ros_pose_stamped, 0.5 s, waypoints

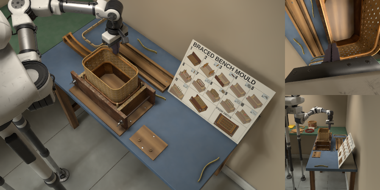R 628 111 240, -6 -1 -100, -98 -20 6, 2. Base. Camera 219 -701 1264, 30 45 -84, 82 -57 -1
pose: {position: {x: 0.6282, y: 0.1111, z: 0.2395}, orientation: {x: 0.775, y: -0.631, z: -0.020, w: 0.024}}
gripper: {position: 0.0018}
base: {forward: 0.0000, left: 0.0000, turn_left: 0.000}

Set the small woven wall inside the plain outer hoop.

pose: {position: {x: 0.6278, y: 0.1103, z: 0.1629}, orientation: {x: 0.775, y: -0.632, z: -0.021, w: 0.026}}
gripper: {position: 0.0002}
